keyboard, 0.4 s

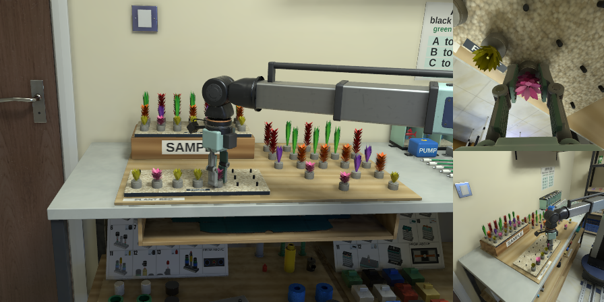R -11 400 1081, 0 100 0, 62 0 78, 26. Base. Camera 445, 1 29 96, 100 -3 0

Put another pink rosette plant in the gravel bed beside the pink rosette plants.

> z18
